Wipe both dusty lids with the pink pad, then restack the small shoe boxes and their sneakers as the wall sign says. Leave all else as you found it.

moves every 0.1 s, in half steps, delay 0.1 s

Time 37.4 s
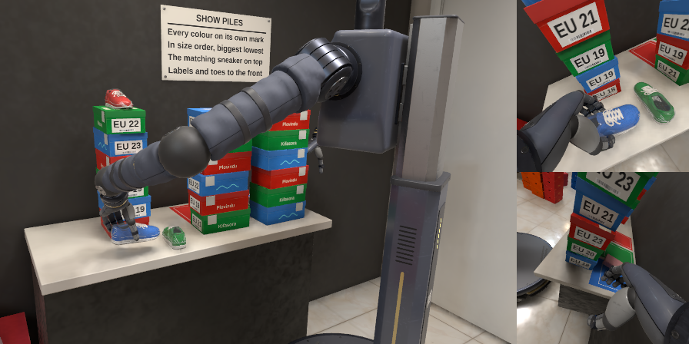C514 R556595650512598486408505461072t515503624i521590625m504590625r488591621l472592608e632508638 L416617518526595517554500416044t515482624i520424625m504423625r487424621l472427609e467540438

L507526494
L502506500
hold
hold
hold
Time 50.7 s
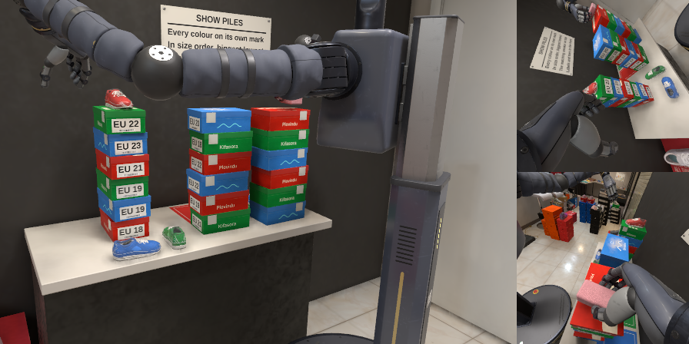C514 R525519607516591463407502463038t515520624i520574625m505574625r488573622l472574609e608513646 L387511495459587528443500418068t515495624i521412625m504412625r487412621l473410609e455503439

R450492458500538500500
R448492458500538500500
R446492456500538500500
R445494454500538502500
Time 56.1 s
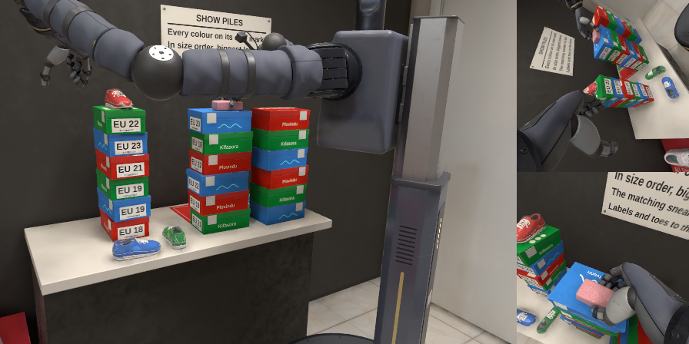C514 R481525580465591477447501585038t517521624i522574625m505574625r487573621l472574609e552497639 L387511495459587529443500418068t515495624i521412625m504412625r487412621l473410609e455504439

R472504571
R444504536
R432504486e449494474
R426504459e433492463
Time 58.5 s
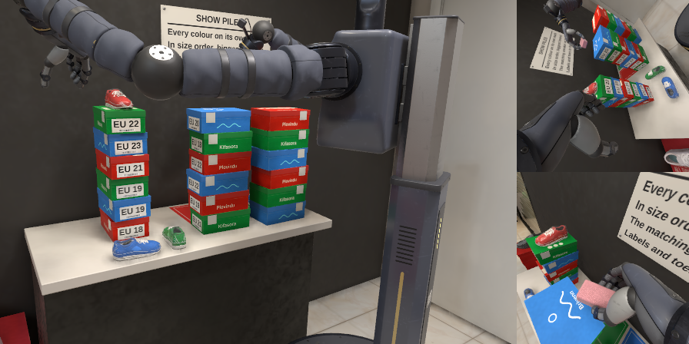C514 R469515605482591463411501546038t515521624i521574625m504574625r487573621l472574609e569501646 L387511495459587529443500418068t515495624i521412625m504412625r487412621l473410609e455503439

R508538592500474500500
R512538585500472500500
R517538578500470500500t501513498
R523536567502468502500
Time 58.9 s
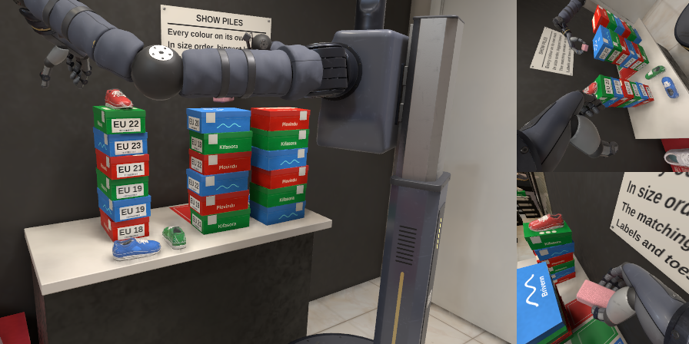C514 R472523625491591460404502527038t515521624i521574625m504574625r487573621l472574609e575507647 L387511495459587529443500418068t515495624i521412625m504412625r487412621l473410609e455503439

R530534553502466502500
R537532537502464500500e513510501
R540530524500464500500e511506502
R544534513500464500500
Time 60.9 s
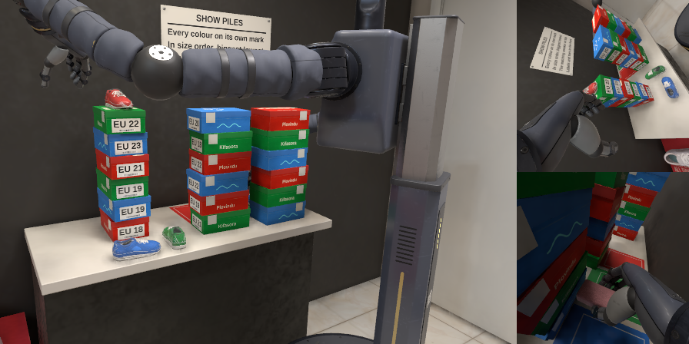C514 R503609631524591467416502445038t516521624i521574625m504574625r487573621l472574609e579541637 L387511495459587528443500418068t515495624i521412625m504412625r487412621l473410609e455503439

R502556500e480522482
R500528500e488512492
hold
R500498500500498502500
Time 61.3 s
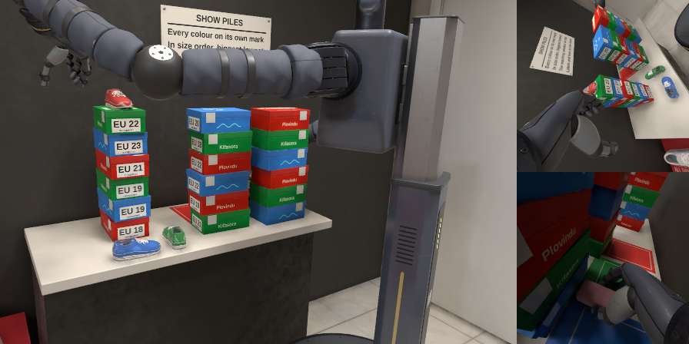C514 R504619631524591467416502445038t516521624i521574625m504574625r487573621l472574609e576544634 L387511495459587528443500418068t515495624i521412625m504412625r487412621l473410609e455504439

hold
R500498500500500500500
hold
R500500500
R500510500
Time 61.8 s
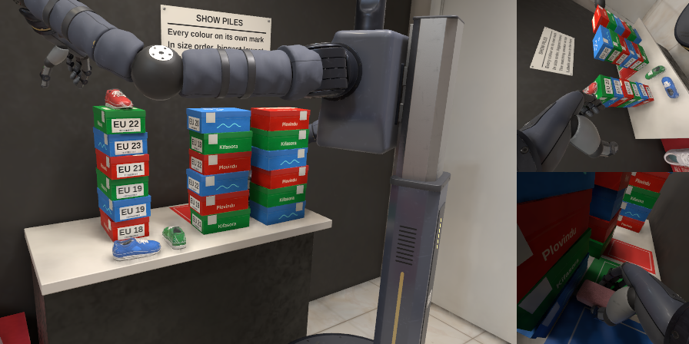C514 R504619631524591467417502445038t516521624i521574625m504574625r487573621l472574609e576544634 L387511495459587528443500418068t515495624i521412625m504412625r487412621l473410609e455503439

R500516500t500510498i500496499m499498500
R500514500t500503500i500498500m500499500r500499500
R500510500t500499500i500501500m500501500r500501500l500501500
R500506500t500498500i500502500m501502500r500502500l500503500
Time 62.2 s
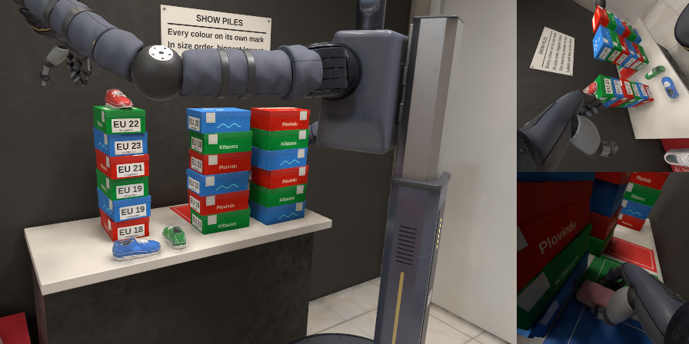C514 R504622631524591467417502445040t516520625i521575625m504574625r487573621l472574609e575546633 L387511495459587528443500418068t515495624i521412625m504412625r487412621l473410609e455503439

R500504500t500497500i500503500m500503500r500504500l500504500
Rt500497500i500504500m500504500r500504500l500505500
Rt499487500i500511500m500512500r500512500l500513500
Rt499486499i500513500m500513500r500514500l501511499
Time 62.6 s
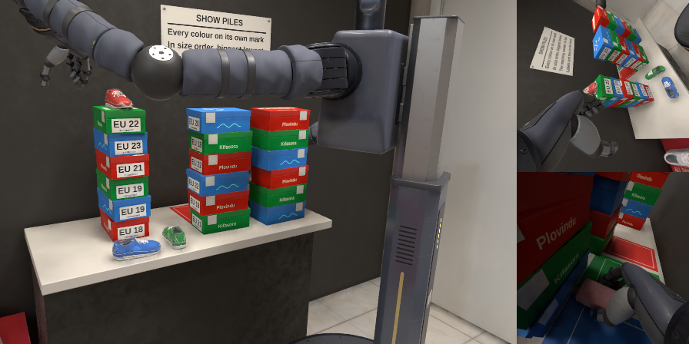C514 R504623631524591467417502445048t516516625i521579625m504578625r487578622l472580610e574546633 L387511495459587528443500418068t515495624i521412625m504412625r487412621l473410609e455503439

Rt499489500l501507499
Rt500496500i500504500l500504499
R500496500 L500498500
R500476502 L500484502
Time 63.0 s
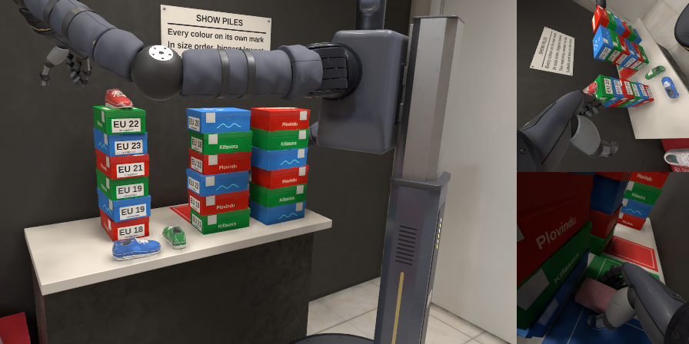C514 R504623631524591467417502445072t515503625i521590625m504590625r487591622l473590609e575546633 L387511495459587528443500418068t515495624i521412625m504412625r487412621l473410609e455503439

R498452502500502500500t500497500i500504500m500504500r500504500l500505498 L502466502
R493424504500506500500t500488500i500512500m500512501r500510500l500510495 L504458501500498500500
R487404507502508500500t500482496i500519496m500520498r500517498l500516492 L505462503
R481394508502510500500t500480493i500522490m500522493r501522493l500519488e522454528 L502476502
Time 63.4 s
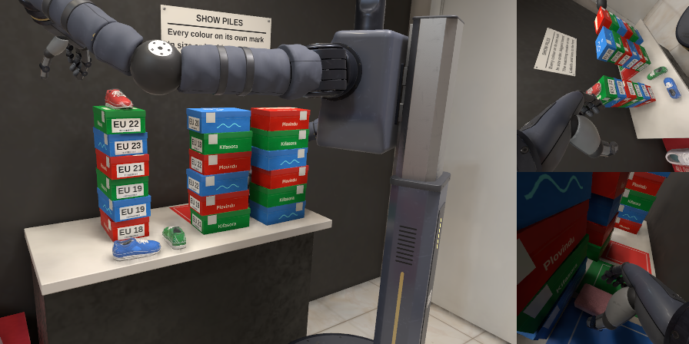C514 R502607632523592467415502448096t515491624i521604625m504602625r487601621l473599605e580540638 L388503495459587528444500417068t515495624i521412625m504412625r487412621l473410609e454500442

R477392509500512500500t498483491i500515491m500514493r501516494e516452525
R477394509502514500500t497489494i500508494m500510494r500511494e513456522
R477396509502514500500t500495497i500504498r500505497e510458518
R477394507502514502500i500501499
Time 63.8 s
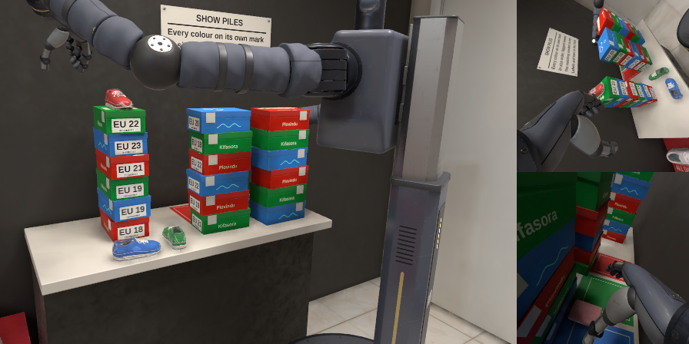C514 R497586634520592467410503456096t513475617i521618617m504618618r488618614l474610598e583529643 L388502495459587528444500417068t515495624i521412625m504412625r487412621l473410609e454499442

R478394505504516501500
R480394500506516499500
R480394494508516498500 L500500500
R483394487510518500500
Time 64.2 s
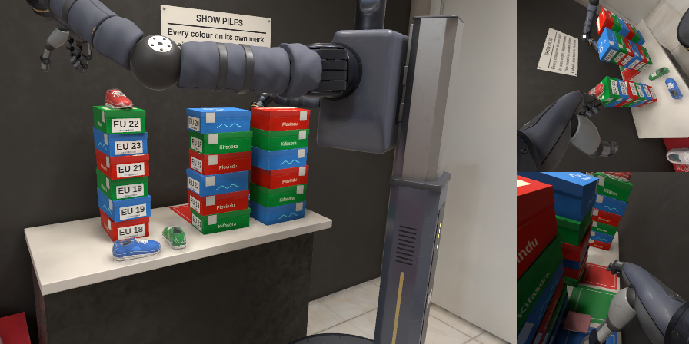C514 R492559634515594469405505468096t515475616i521618616m504620617r488619613l473610598e584521646 L388502495459587528444500417068t515495624i521412625m504412625r487412621l473410609e454499442

R486394481513520501500e503450512
R491396469516520501500
R495400456520522500500
R499410439520524498500
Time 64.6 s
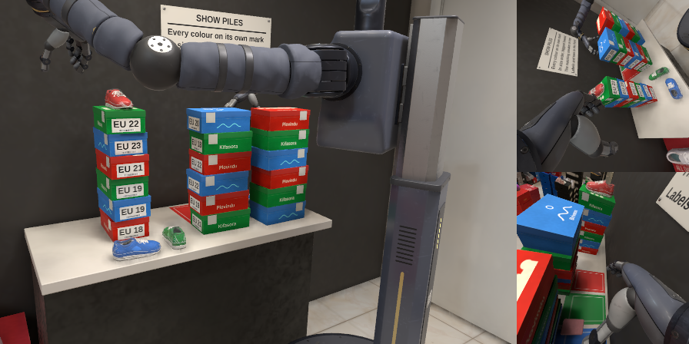C514 R490539629511597477402507482096t515475616i521618616m504620617r488619613l473610598e584510648 L388502495459587528444500417068t515495624i521412625m504412625r487412621l473410609e453499442

R504420425520526498500
R510434414520528498500
R512446405516530499500l499503497
R512458401512532499500
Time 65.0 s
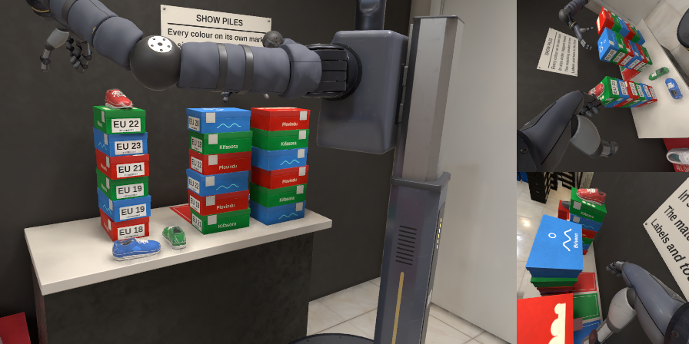C514 R491522613509599491401509504096t515475616i521618616m504620617r488619613l473611598e577501648 L388502495459587528444500417068t515495624i521412625m504412625r487412621l473410609e453499442

R511466399508532500500
R510474402505530503500e432454478
R508480406503530503500
R508486423501526504500
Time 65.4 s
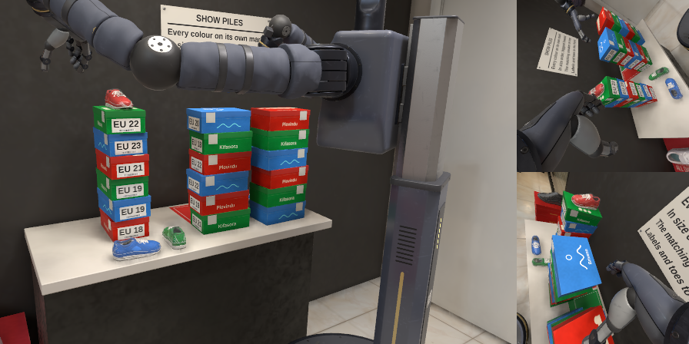C514 R493515591505600496404506528096t515475616i521618616m504620617r488619613l473611598e562491643 L388502495459587528444500417068t515495624i521412625m504412625r487412621l473410609e454499442

R506492443498518502500
R504494471498510500500
R502498491
hold
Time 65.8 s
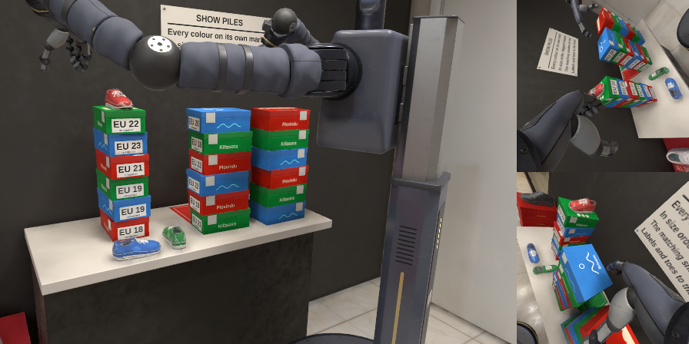C514 R494514580503600495408505540096t515475616i521618616m504620617r488619613l473611598e555488640 L388502495459587528444500417068t515495624i521412625m504412625r487412621l473410609e454499442

hold
hold
B500500492
B500500477
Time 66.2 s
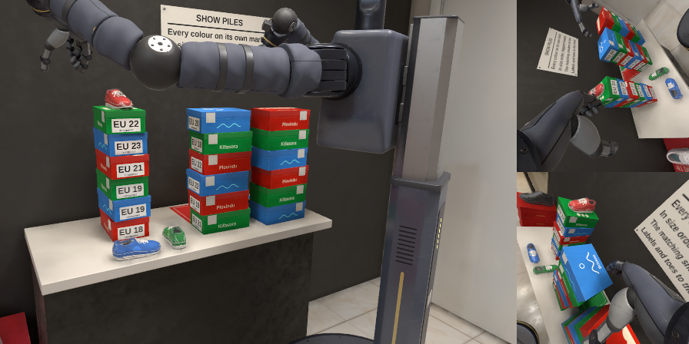C514 R494514581503600495408505540096t515475616i521618616m504620617r488619613l473611597e556488640 L388502495459587528444500417068t515495624i521412625m504412625r487412621l473410609e453499443

Rl499503497 L501498504 B500500460
R503500505 L502498508 B500500447
R503500505 L502498508 B500500438
R503500503 B500500434
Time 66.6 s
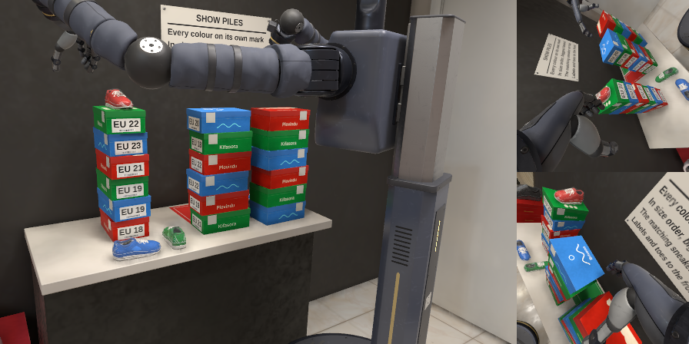C514 R504514591503600495414505551096t515475616i521618616m504620617r488619613l473611597e577488641 L387502521463587534433501426068t515495624i521412625m504412625r487412621l473410609e444499463

L502500502 B500500435
L502500500 B500500441
B500500450
R500500498 L499500496 B500500463
